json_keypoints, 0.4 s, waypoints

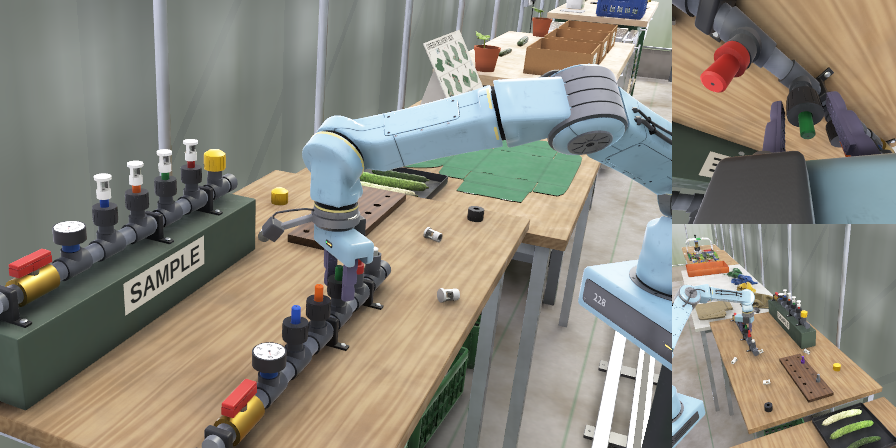R 701 -44 82, 0 0 -100, -13 99 0, 42. Base. Camera 1078 882 571, -35 -86 -37, -93 36 5
{"arm": {"points": [701.4, -43.4, 201.9, 705.3, -74.7, 82.0, 697.4, -12.9, 81.8]}, "base": [0.0, 0.0, 0.000]}

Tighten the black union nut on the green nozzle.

{"arm": {"points": [714.1, -34.0, 202.0, 740.9, -50.7, 82.1, 687.9, -17.9, 81.9]}, "base": [-0.1, -0.1, 0.000]}
